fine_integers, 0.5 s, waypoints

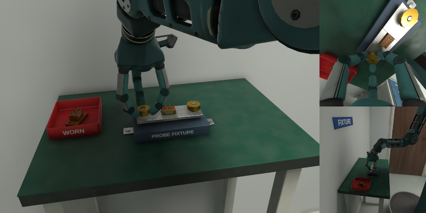R 333 351 59, 0 0 -100, -80 -60 0, 25, tips 0 -21 153, 18 10 154, -18 10 154. Base. Camera -102 129 326, 81 34 -48, 37 -93 -4
33270,35075,5940,28101,-14033,-32,2497,0,-2090,15313,1802,1040,15354,-1789,1033,15371,0,0,0

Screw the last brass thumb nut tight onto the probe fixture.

33231,35055,5792,17889,-25771,49,720,0,351,13825,-1307,-722,13120,1374,-803,13016,-2,-1,3
